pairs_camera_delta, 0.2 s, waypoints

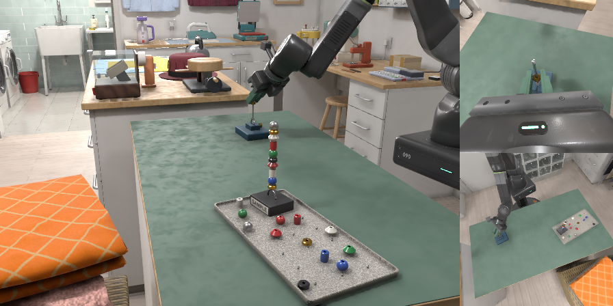R 71 -165 1327, -43 46 78, 80 -21 56, 16. Base. Camera 407, 0 -94 -34

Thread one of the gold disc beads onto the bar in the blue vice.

position x=+0 y=+27 z=+10 rotation rx=-0.2 ry=-0.2 rz=+0.0 grip=-16 | base forward=+0 left=+0 turn_left=+0.0
